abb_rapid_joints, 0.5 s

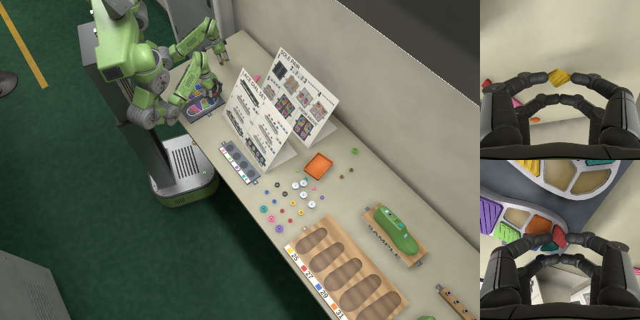R joints -41 -44 74 80 41 -139 46, 340 -38 33, 14 -14 -98, 72 70 0, 16, tips 18 -17 131, 18 15 131, -18 7 131, -18 -7 131. L joints -6 -20 47 97 119 148 31, 454 163 67, 20 -1 -98, 7 100 0, 29, tips 18 22 131, 18 -24 131, -18 -6 130, -18 6 130. Torso joints 726. Base. Camera 205 -1303 1593, 8 47 -88, 95 -30 -8
T_ROB_R: MoveAbsJ [-40.9,-44.1,73.7,79.6,41.0,-138.7,45.9], vmax, fine, tool0;
T_ROB_R: g_MoveTo 15.7;
T_ROB_R: Set_thumb [18.4,-16.7,131.0];
T_ROB_R: Set_index [18.4,15.0,130.6];
T_ROB_R: Set_middle [-18.4,6.6,130.7];
T_ROB_R: Set_ring [-18.4,-7.1,130.8];
T_ROB_L: MoveAbsJ [-5.6,-19.8,47.2,96.9,118.9,148.5,30.9], vmax, fine, tool0;
T_ROB_L: g_MoveTo 29.5;
T_ROB_L: Set_thumb [18.4,21.7,131.4];
T_ROB_L: Set_index [18.4,-23.8,131.3];
T_ROB_L: Set_middle [-18.4,-6.2,130.1];
T_ROB_L: Set_ring [-18.4,6.3,130.0];
Set_torso [726.5];
Set_base [0.0,0.0,0.0];

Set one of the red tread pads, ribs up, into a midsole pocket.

T_ROB_R: MoveAbsJ [-41.0,-44.6,75.1,79.3,41.8,-139.8,46.7], vmax, fine, tool0;
T_ROB_R: g_MoveTo 29.5;
T_ROB_R: Set_thumb [18.4,-23.3,131.0];
T_ROB_R: Set_index [18.4,22.6,130.4];
T_ROB_R: Set_middle [-18.4,20.3,130.8];
T_ROB_R: Set_ring [-18.4,-20.8,130.9];
T_ROB_L: g_MoveTo 14.5;
T_ROB_L: Set_thumb [18.4,17.5,129.3];
T_ROB_L: Set_index [18.4,-18.1,129.1];
T_ROB_L: Set_middle [-18.4,-2.8,128.6];
T_ROB_L: Set_ring [-18.4,3.5,128.4];
Set_base [0.1,0.0,0.0];
